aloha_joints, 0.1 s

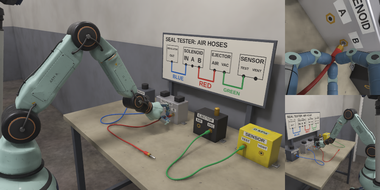R joints 8 25 116 -15 -29 70, 614 -61 898, 84 0 -55, 27 -87 42, 8, tips 0 -11 134, 12 7 133, -10 6 134. Torso joints 196. Base. Camera -160 -843 1388, 59 75 -32, 79 -62 0
[0.140, 0.440, 2.027, -0.268, -0.511, 1.227, 0.05, 0.000, -0.011, 0.134, 0.012, 0.007, 0.133, -0.010, 0.006, 0.134, 0.196, 0.000, 0.000, 0.000]

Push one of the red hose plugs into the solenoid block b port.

[0.140, 0.446, 2.014, -0.270, -0.504, 1.230, 0.00, 0.000, -0.009, 0.132, 0.010, 0.005, 0.132, -0.005, 0.003, 0.132, 0.196, 0.000, 0.000, 0.000]
